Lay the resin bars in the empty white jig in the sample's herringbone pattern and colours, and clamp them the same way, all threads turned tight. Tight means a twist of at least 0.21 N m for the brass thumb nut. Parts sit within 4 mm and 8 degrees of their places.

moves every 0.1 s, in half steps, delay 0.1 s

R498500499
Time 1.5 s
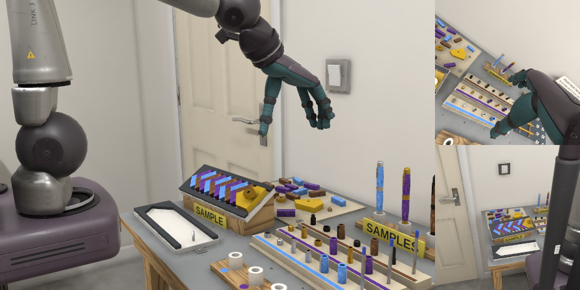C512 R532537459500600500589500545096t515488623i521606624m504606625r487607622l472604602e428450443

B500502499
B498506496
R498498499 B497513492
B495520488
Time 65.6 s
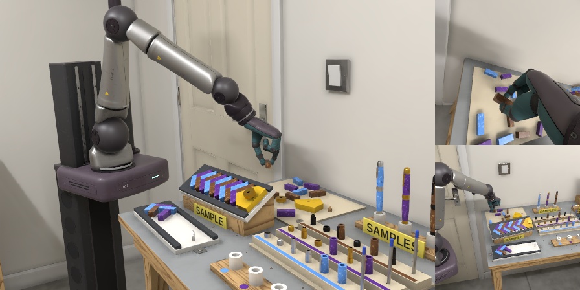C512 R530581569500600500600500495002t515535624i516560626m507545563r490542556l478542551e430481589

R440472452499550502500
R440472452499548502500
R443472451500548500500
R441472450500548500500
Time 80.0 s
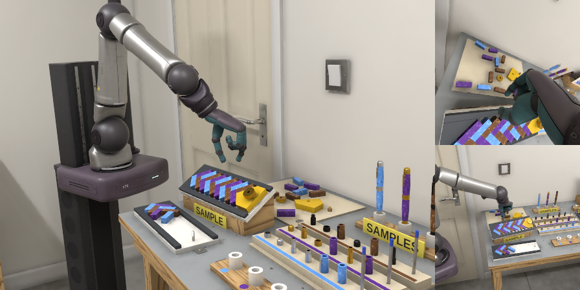C512 R511572545500600500599500515014t515526624i515567626m507543574r490540566l479539560e429480593

R605550565501466498500
R603556564501468498500
R600556565501468498500
R597556562500468500500e584540471
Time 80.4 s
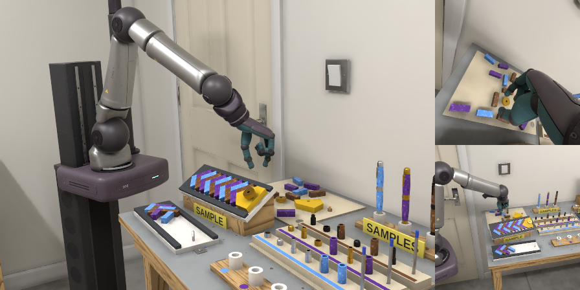C512 R527580555500600500595500532014t515526624i515567626m507543574r490540566l479539560e438483588

R594554560500470500500
R587556555500472500500
R580556552501474498500
R559548539501480498500
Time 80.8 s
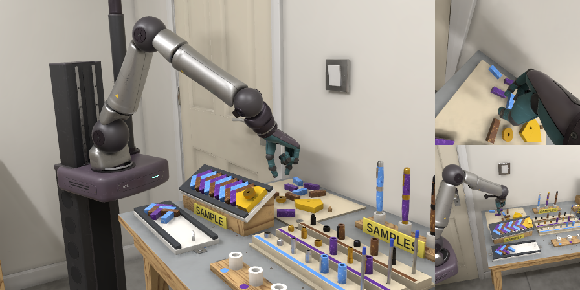C512 R545591566499600500586501550014t515526624i515567626m507543574r490540566l479539560e456493582

R534528523
R512510507
hold
hold
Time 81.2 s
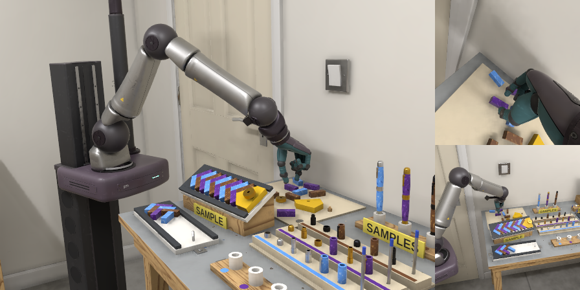C512 R550595569500600500584500555014t515526624i515567626m507543574r490540566l479539560e460496581

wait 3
R496498498
hold
hold
R496516500
R496532500t500505500i500494500
R496534500
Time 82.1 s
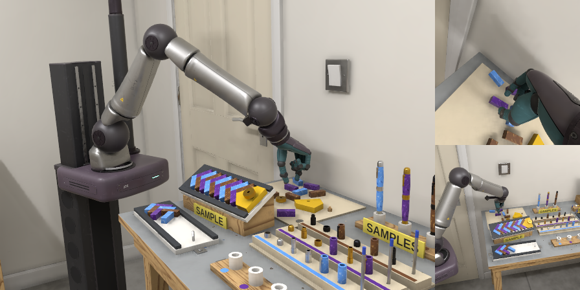C512 R549597569500600500584500554013t515527624i515567626m507543574r490540566l479539560e461497580

R498522499t500505500i500493500
R498508499t500504500i501493500
Rt500504500i501493500
Rt501501500i501496499
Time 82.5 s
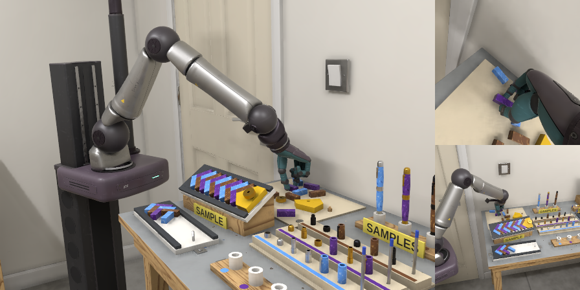C512 R549600569500600500584500554004t515532625i516559626m507543574r490540566l479539560e462498579

Rt501506498i501492497m500500499r500500499l500500499
Rt501512496i502488495m500500497r500500497l500500497
Rt501514495i502487495l501500497
R496482500t501514496m500500497r500500497
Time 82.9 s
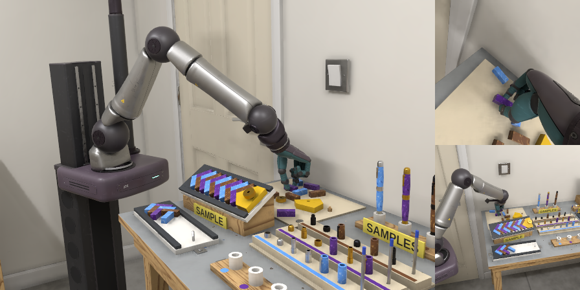C512 R549601569500600500584500554003t515532624i516557626m507543572r490540564l479539558e462498579

R496454500i502487495m500500497r500500497l501501498
R488430493500508500500m500500497l501500498
R473422482500522500500m500500497r500500497l500500498
R458434471500536500500m500500497l500500498
